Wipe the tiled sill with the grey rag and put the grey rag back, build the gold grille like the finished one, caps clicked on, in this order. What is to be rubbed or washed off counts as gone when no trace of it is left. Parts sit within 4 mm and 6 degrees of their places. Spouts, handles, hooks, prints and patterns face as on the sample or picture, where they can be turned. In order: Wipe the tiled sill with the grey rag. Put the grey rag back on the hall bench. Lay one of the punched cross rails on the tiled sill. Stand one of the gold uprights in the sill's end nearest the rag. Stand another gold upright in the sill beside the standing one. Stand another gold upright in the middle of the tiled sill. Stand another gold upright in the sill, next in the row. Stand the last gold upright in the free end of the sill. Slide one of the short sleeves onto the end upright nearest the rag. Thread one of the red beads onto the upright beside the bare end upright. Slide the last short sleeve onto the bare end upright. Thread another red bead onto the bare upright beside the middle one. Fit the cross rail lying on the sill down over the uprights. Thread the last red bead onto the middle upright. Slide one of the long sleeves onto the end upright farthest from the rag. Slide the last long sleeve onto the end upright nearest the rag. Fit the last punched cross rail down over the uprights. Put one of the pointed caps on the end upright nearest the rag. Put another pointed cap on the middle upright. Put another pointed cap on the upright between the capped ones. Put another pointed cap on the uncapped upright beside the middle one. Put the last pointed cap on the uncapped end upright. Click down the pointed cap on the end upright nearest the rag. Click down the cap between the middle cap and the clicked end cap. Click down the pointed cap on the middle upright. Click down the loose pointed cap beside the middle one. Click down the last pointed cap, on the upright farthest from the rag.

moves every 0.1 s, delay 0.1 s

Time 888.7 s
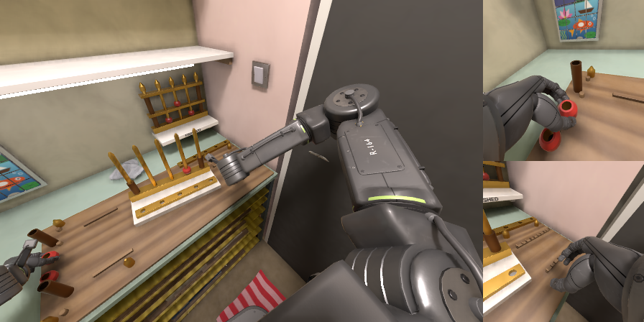C542 R489609357465590524555500583034t513516605i520562605m505563605r492534555l482533549e558536332 L354630291502587550600500495028t513482604i520442605m506442605r492466550l483467545e375558201

L541445527500498500500e498486523
L543446531r500499499l500499499e497483531
L544447535500498500500
L543449537
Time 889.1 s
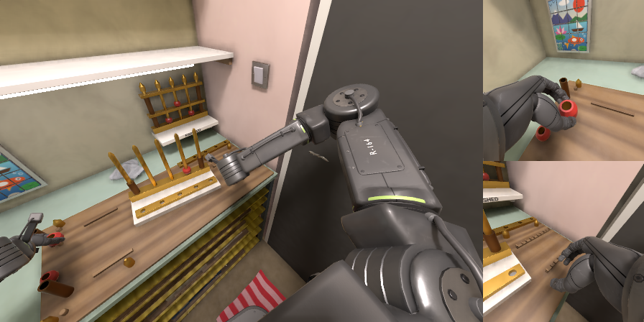C542 R488609357465590524555500583034t513516605i520562605m505563605r492534555l482533549e557536332 L366613299501587550600500497028t513482604i520442605m506442605r491466549l482467544e374554205

L543450540e506472552
L542451542500499500500i499505499r500499499l500499499e511461556
L541452544500498500500e518450559
L540453546e526444559
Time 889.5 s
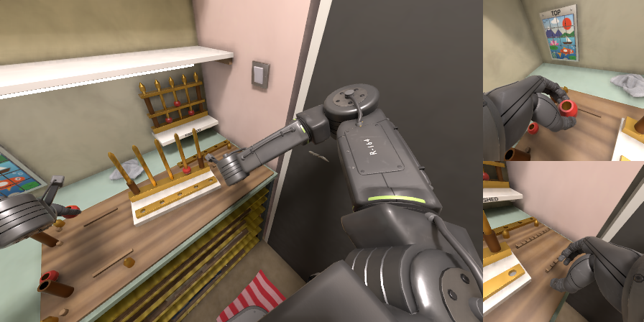C542 R488609357465590524556500583034t513516605i520562605m505563605r492534555l482533549e557536332 L379597311501587550600500499028t513482604i520442605m506442605r492465548l482466543e375545220

L539455548e535441558
L537456550500499500500e543443556
L536458552500498500500e549448554
L535460554e554457552
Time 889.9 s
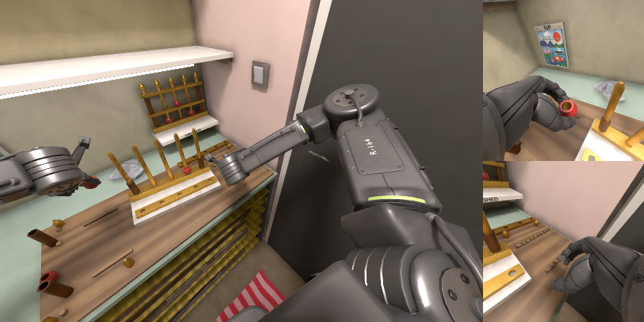C542 R488609357465590524556500583034t513516605i520562605m505563605r492534555l482533549e557536332 L390585325500587550600500500028t513482604i520442605m506442605r492465547l482465543e384528238

L533464556e555469550
L531469557501499500500e552485548
L527478553
L523489546501499500500
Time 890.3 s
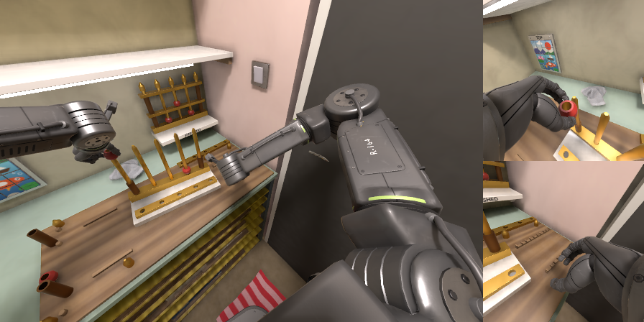C542 R488609357464590524556500583034t513516605i520562605m505563605r492534555l482533549e557536332 L400573343499587549600500502028t513482604i520442605m506442605r492465547l482465543e401516254

L515499532
L509506520
hold
hold
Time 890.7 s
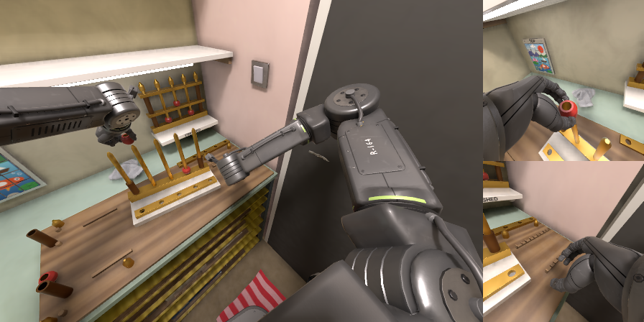C542 R488609356464590524555500583034t513516605i520562605m505563605r492534555l482533549e557536331 L407569357499587549600500504028t513482604i520442605m506442605r492465547l482465543e410518264

hold
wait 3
L499500498
L498500498
hold
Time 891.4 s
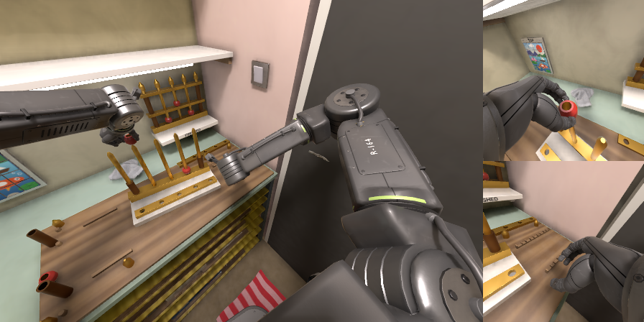C542 R488609357464590524555500583034t513516605i520562605m505563605r492534555l482533549e557536332 L407571359499587550600500503028t513482604i520442605m506442605r492465547l482465543e411519266

hold
Lt502486497m499508498r500499499
hold
hold
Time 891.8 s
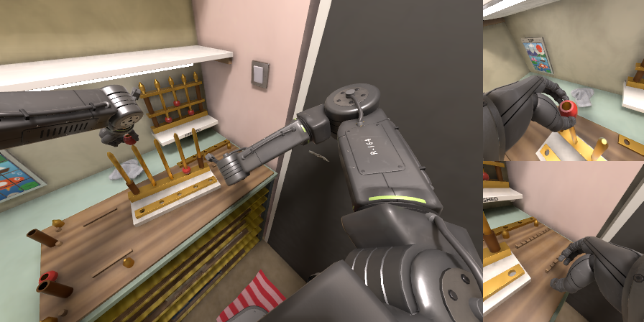C542 R488609357464590524555500583034t513516605i520562605m505563605r492534555l482533549e557536332 L407571359499587550600500503028t513482604i520442605m506442605r492465547l482465542e410519265

L499504497501500501500
L499508497501500502500
L499513497
L499517497
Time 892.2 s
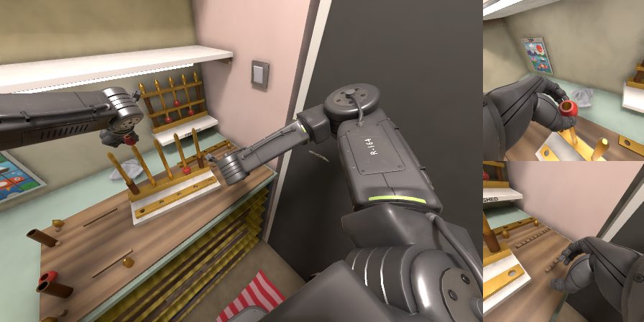C542 R488609357464590524555500583034t513516605i520562605m505563605r492534555l482533549e557536332 L407572358498586550600501503028t513482604i519442605m505442606r492464547l482465542e410520265

L499521498
L500525498e500511506
L500535498e501515509
L500545499e501522511
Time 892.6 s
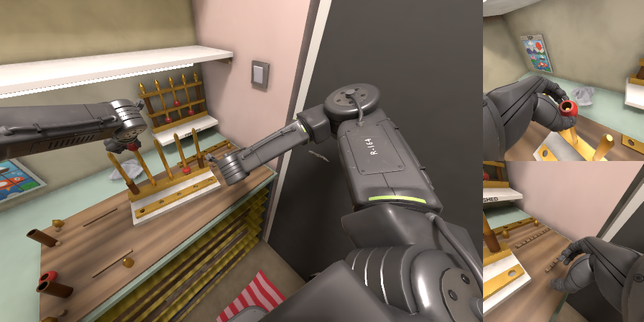C542 R488609357464590524555500583034t513516605i520562605m505563605r492534555l482533549e557536332 L406577358497586550600501504028t513482604i519442605m505442606r492464547l482465542e410522266

L500554499e497535512
L500559499t500486497e496543513
L500562498e494550511
L500562498e496550509
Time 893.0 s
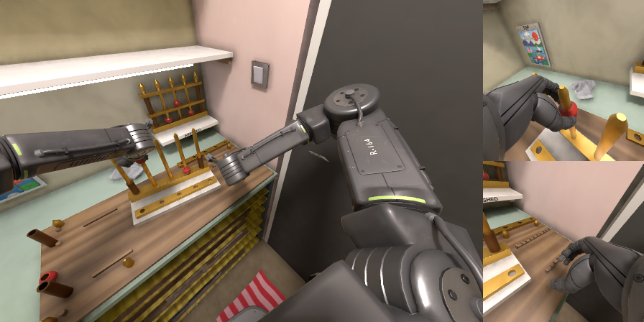C542 R488609357464590524555500583034t513516605i520562605m505563605r492534555l482533549e557536332 L406592358497586550600502503028t513482604i519442605m505442606r492464547l482465542e409531270

L500559498e498552508
L500554498
L500544498
L501534498e504531504
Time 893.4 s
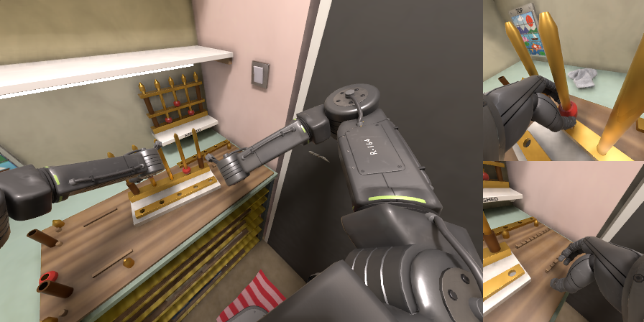C542 R488609356464590524555500583034t513516605i520562605m505563605r492534555l482533549e557536332 L407611358497586550600501504028t513482604i519442605m505442606r492464547l482465542e408546272

L500524499e503525502
L500517498e501521500
L500510498
L500505498
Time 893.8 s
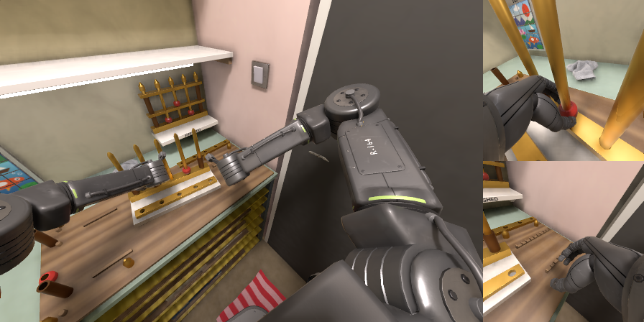C542 R488609356464590524555500583034t513516605i520562605m505563605r492534555l482533549e557536332 L407623358497586550600501503028t513482604i519442605m505442606r492464547l482465542e408555272

hold
hold
hold
R499499500500498500500t500499500i500502500m500501500 Lt500488497i500505499m499507497
R497498501500495499500t500497500i500504500m500503500 Lt500494499i500502500m500503499
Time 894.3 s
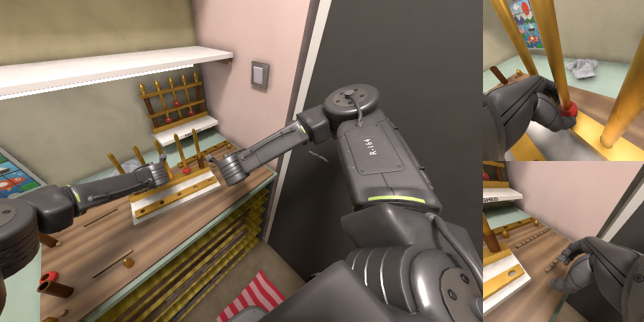C542 R488610357464590524555500583034t513516605i520562605m505563605r492534555l482533549e557536332 L406625358497586550600502503028t513482604i519442605m505442606r492464547l482465542e408557272

R495497504500491499500 Lt500501500i500499500m500499500
R493497506500486498500
R490499509500482498500 Lt500501500i500498500m500498500
R487501511500478498500 L500499498t500502500i500497500m500498500
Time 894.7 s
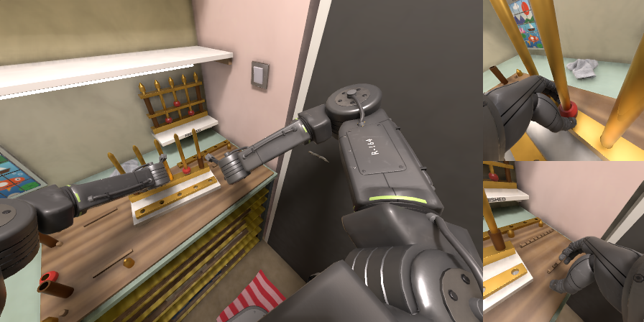C542 R487609358464591521548500588040t513513605i520566605m505566605r492534555l482533549e558536331 L407625358497586550600501503031t513484604i520441605m505441606r492464547l482465542e408557272

R485503513500477498500 L500497492t500504500i500496500m500496500
R485504514501476498500e508511500 L500495485t500505500i500494500m500492500r500501503l500501503
R484505514501476497500e508516501 L501491473500502500500t500503500m500494500
R484506514501475497500e508518501 L501489465499505501500t499500500i500498500m500497500r500502506l501501505
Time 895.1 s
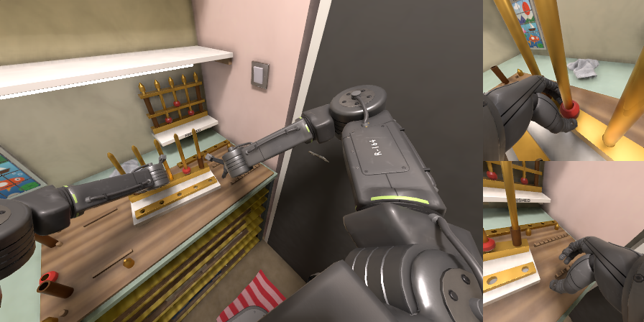C542 R483610361462592511526499597040t513513605i520566605m505566605r492534555l482533549e561537331 L407624357497586550600501503039t513488604i520436605m505436606r492464547l482465543e407556271

R483507514500475498500 L498491463497512501500t500499500r500501504l500501503
R482509514500476498500 L497494466496518501500r500500502l500500502
R481510514500476498500 L495498471495523502500r500500502l500500501
R481512515500476497500e489511504 L495500474495525502500l500500501
